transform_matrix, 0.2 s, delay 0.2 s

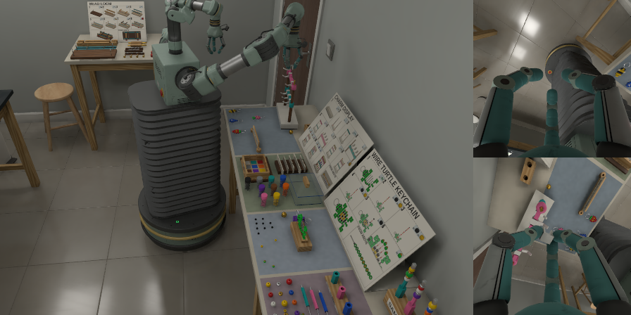R 528 -212 1138, -6 -15 -99, -95 32 1, 12, tips 0 -24 148, 8 5 147, -7 5 147. L 328 318 1036, 0 0 -100, 76 -65 0, 32, tips 0 24 146, 21 -12 147, -21 -12 147. Base. Camera -349 -1696 1867, 31 73 -61, 93 -36 3
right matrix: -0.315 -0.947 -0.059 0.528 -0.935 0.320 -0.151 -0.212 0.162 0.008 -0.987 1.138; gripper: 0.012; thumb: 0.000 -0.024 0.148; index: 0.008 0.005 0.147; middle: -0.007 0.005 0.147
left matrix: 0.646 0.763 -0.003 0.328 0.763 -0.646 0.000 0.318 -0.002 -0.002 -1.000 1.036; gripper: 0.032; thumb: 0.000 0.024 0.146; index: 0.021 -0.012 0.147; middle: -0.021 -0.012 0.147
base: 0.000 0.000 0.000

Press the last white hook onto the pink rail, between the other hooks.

right matrix: -0.336 -0.940 -0.056 0.571 -0.929 0.340 -0.146 -0.154 0.156 0.003 -0.988 1.088; gripper: 0.000; thumb: 0.000 -0.018 0.146; index: 0.007 0.002 0.147; middle: -0.006 0.001 0.147
left matrix: 0.646 0.763 -0.004 0.328 0.763 -0.646 -0.002 0.319 -0.004 -0.001 -1.000 1.035
